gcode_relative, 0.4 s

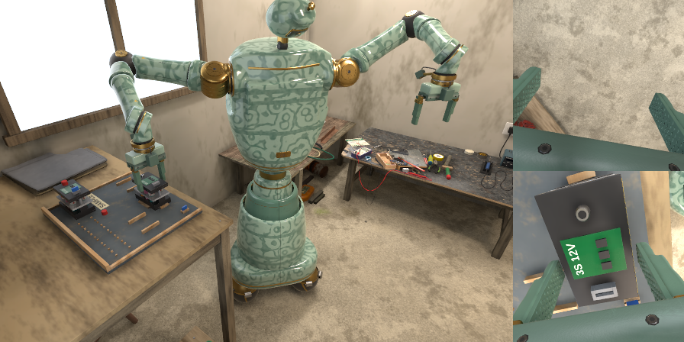R 278 -486 87, 1 1 -100, -62 78 0, 74. L 342 455 252, 0 0 -100, 0 100 0, 110. Base. Camera 1189 -319 629, -85 17 -50, 20 98 0

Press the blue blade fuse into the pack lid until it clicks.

T1 G91 G1 X0.1 Y0.1 Z10.3
